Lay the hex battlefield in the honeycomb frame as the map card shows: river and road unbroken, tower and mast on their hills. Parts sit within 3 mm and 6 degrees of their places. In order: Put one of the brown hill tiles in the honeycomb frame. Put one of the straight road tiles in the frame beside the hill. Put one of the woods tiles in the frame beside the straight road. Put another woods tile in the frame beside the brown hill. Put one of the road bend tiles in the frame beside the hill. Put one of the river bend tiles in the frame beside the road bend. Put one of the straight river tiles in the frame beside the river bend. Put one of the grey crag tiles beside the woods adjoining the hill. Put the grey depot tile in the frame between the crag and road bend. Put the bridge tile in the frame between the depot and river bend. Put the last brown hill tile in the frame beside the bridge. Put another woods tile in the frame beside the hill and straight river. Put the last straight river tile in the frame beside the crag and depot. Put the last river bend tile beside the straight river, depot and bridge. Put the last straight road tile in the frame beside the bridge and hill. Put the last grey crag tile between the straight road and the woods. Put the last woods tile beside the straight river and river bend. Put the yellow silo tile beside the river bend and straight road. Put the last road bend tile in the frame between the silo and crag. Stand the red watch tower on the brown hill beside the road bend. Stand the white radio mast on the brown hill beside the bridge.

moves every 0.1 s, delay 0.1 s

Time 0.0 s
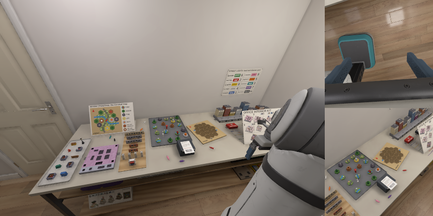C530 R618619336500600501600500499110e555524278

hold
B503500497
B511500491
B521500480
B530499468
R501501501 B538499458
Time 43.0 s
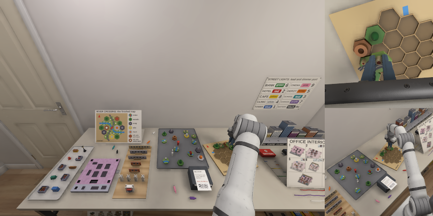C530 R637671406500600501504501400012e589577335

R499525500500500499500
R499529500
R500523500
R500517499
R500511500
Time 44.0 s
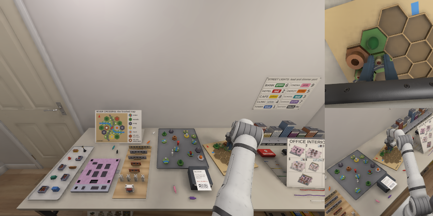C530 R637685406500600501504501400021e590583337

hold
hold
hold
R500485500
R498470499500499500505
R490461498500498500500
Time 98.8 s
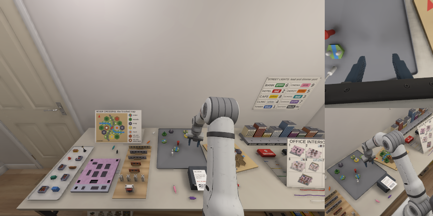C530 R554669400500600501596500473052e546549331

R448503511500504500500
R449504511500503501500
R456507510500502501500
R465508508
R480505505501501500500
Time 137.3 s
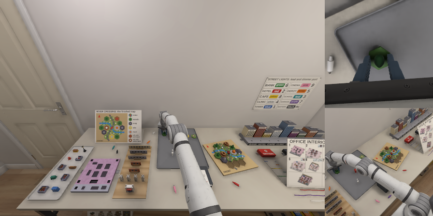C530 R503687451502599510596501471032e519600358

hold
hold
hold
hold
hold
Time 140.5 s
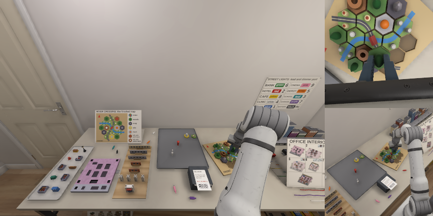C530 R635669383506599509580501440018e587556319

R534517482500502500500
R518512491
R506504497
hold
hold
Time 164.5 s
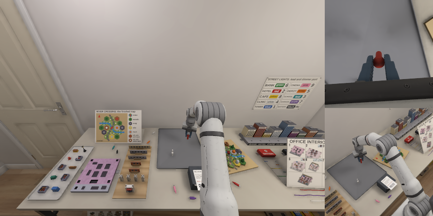C530 R558664418499600501594501466020e549558339

R554500499500499500500
R555500498
R555500498500499499500
R554500498500499499500
R554500499
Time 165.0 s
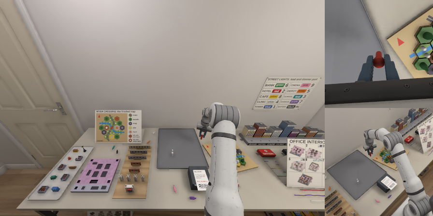C530 R587664417500600501595501468020e564563339

R554500499500499500500
R554501499
R554502499500499499500
R554504498
R553508498
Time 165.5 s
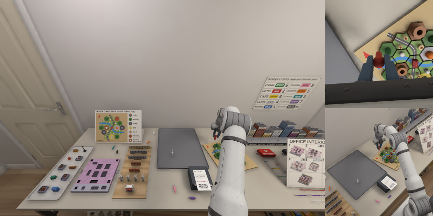C530 R615665417500600501595500469020e578574339

R551512499500499500500
R542517499
R531520499
R516514499
R505505500
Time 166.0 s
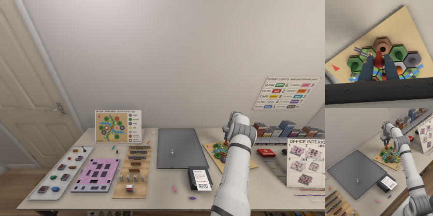C530 R637673416500600500595500470020e589589341

hold
hold
R500501500
R500502501
R500503500
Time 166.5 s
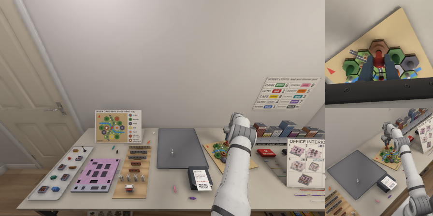C530 R638673417500600501595500470020e589590341

R500504500
R500504500
R499504500
hold
hold
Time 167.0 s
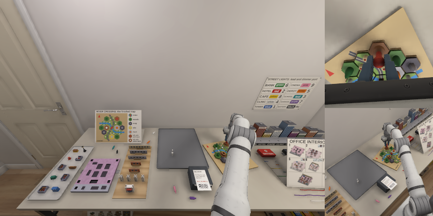C530 R637675417500600501595500470020e589591341

hold
R500503500
R500506500
R500507500
R500505500501500500500
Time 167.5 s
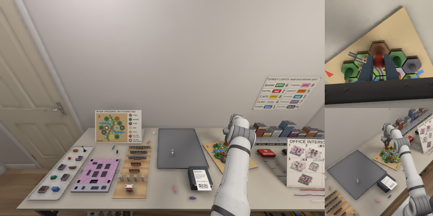C530 R637677417500600501595500470020e590592342

R500503500
R500502500500500500510
R500501500500500500509
hold
hold
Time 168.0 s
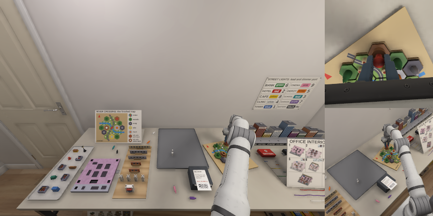C530 R637678417500600501595500470020e590592342

hold
hold
hold
hold
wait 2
R500485500
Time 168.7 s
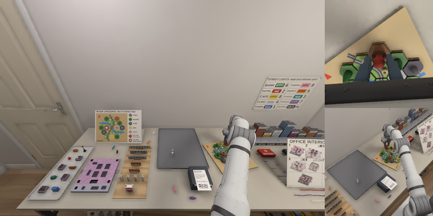C530 R637678417500600501595500470029e590592342

R497471499500500500497
R481467496
R463475493
R451485491
R447493489499501500500
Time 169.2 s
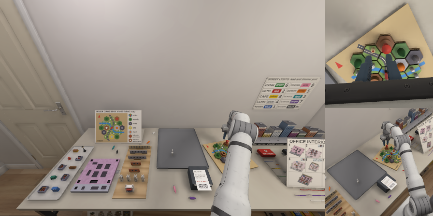C530 R627667415501600502595500470026e582574338

R446497489
R445499489500501501500
R446499489
R446500489500501500500
R446500489
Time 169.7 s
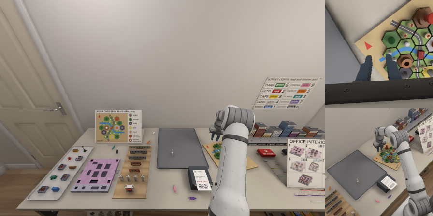C530 R599666409500600502595500469026e567558334

R446500489499501501500
R446499489500501501500
R446499489500501501500
R446499489
R446500489500501500500
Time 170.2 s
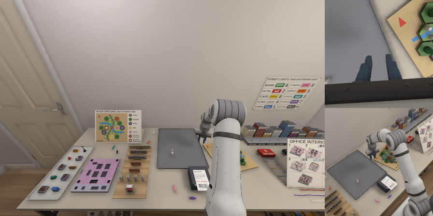C530 R570666403500600501594500467026e552550330

R446500489500501500500
R445500489
R446501490500501501500
R446504489
R447506489
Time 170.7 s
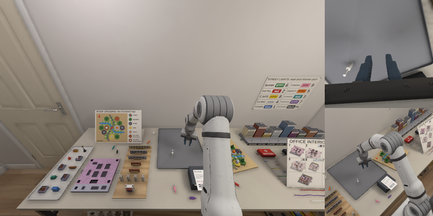C530 R541666397500600501594501465026e538545327

R449509490
R456514491500501500500
R465516493
R481511496
hold
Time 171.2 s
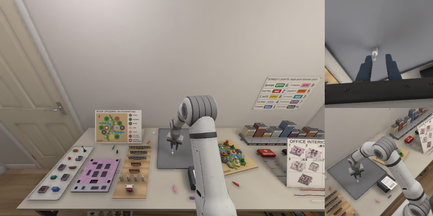C530 R519672392500600501593500464026e528547328

R500500500
hold
R500501500
R501512499
R501524499499500501500
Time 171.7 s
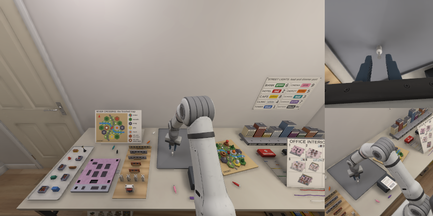C530 R518673393500600502593501464026e528548330

R500527500
R500522500500500500500
R500514500
R500509499
R500506500
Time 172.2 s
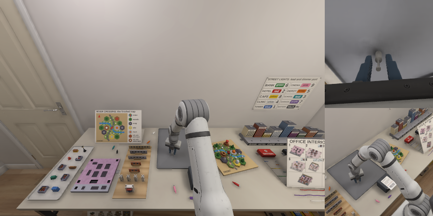C530 R518684392499600501593501465026e527553335

hold
hold
R500500500500500500474
hold
hold
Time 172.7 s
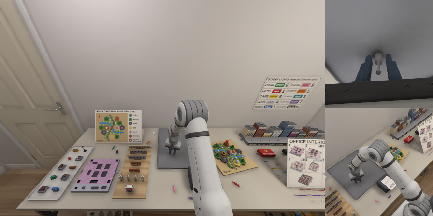C530 R518686392499600501593501464022e527554336

hold
hold
hold
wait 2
R501484500
R504468500
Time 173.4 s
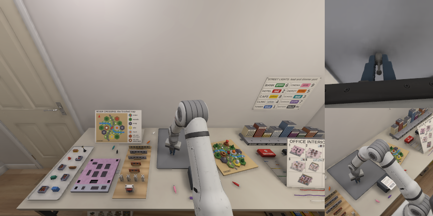C530 R518684392500600501593501464012e527553334

R511456499
R520455499
R532460500500499500500
R543470499
R551483499
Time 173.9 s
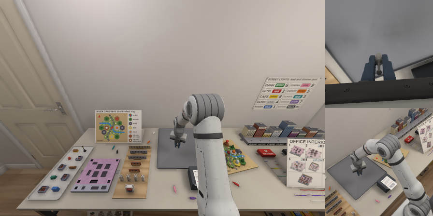C530 R531663392499600501594501465012e535542323

R554493499499499499500
R555498499
R555499499500499500500
R556500498500499500500
R556500498
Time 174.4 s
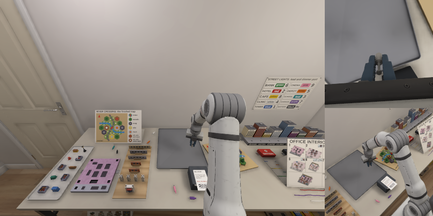C530 R560661392499600501594501467012e549542322

R556500499500499499500
R555500499
R555501499500499499500
R555503499
R555506498500499500500
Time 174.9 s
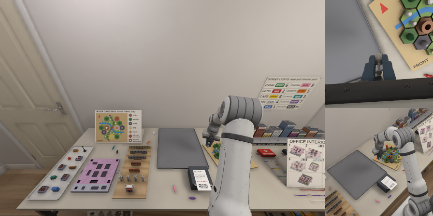C530 R590662391500600501595500468012e563546323

R554509498
R553515499
R549521499
R538526499500499499500
R525527499
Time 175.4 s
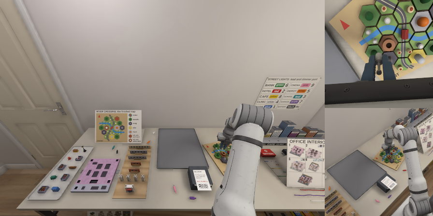C530 R615671391499600500595501470012e577557327

R511518500
R503507500
hold
hold
hold
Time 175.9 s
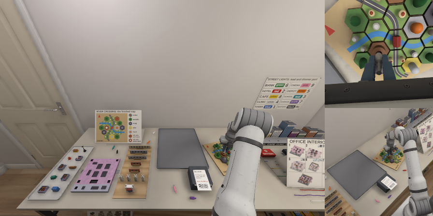C530 R619676391500600501595500470012e580560328

hold
R500501500
R500502500
R500504500
R500504500501500500500
R500504500
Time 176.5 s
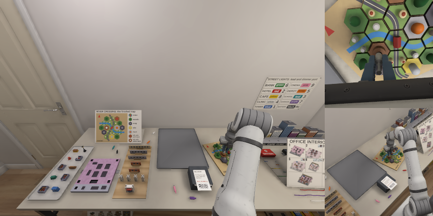C530 R619677391500600501595500470012e580560329

R500504500
hold
hold
hold
R500503500
R500506500
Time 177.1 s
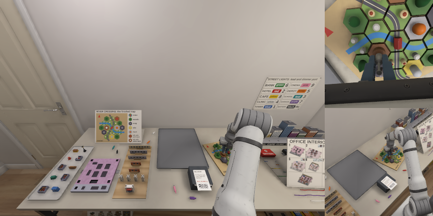C530 R619678391500600501595500470012e581561329

R500507500
R500505500
R500503500
R500501500500500500510
R500500500500500500508
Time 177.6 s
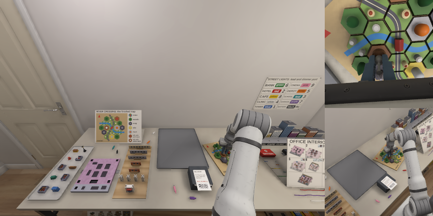C530 R619681391500600501595500470012e581563330

hold
hold
R500500499
hold
hold
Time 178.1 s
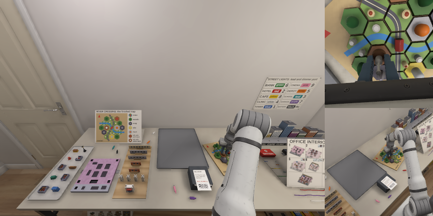C530 R619681391500600501595500470020e581563330

hold
R500484500
R500467500500500500540
R501452499500500500540
R502446498500500500540
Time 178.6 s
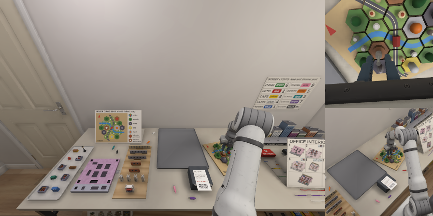C530 R619669391500600501595500470031e579557326

R504444493500500500540
R507445487499501500540
R511448481499501500540
R514451479500500500540
R512458479500500500540
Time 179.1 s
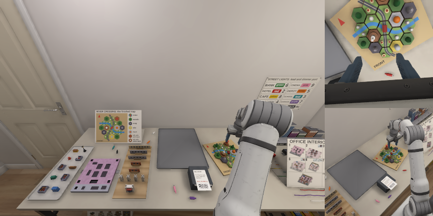C530 R623641384501600501595500469076e574544314

R510468483500501500534
R506483491
hold
R500500500
hold
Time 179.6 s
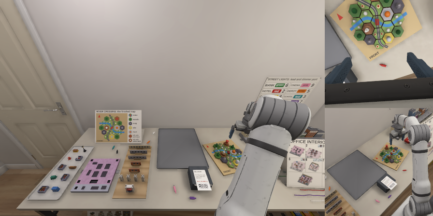C530 R626633379501600502595500469110e574541309

hold
hold
hold
hold
hold
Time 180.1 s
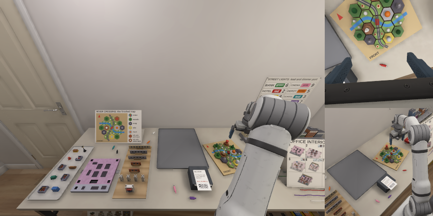C530 R626633379501600501595500469110e574541309

hold
hold
hold
hold
hold
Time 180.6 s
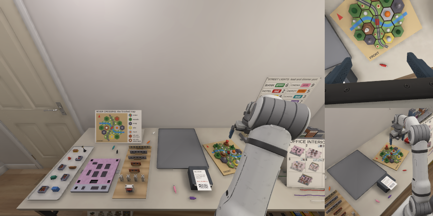C530 R626633379501600501595500469110e574541309

done
